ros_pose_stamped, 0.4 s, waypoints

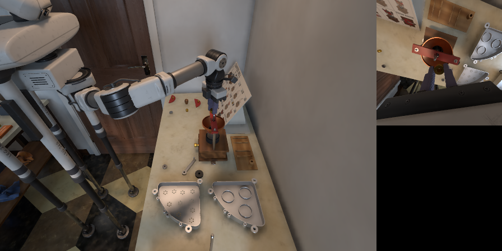R 794 -14 288, -1 0 -100, 49 -87 -1, 22. Base. Camera 720 -667 786, -4 74 -67, 100 1 -5
pose: {position: {x: 0.7943, y: -0.0139, z: 0.2879}, orientation: {x: -0.967, y: -0.255, z: 0.006, w: 0.004}}
gripper: {position: 0.0222}
base: {forward: 0.0000, left: 0.0000, turn_left: 0.000}

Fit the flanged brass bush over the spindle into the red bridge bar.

pose: {position: {x: 0.7969, y: -0.0099, z: 0.2858}, orientation: {x: -0.967, y: -0.256, z: 0.001, w: 0.017}}
gripper: {position: 0.0012}
base: {forward: 0.0001, left: -0.0001, turn_left: 0.000}
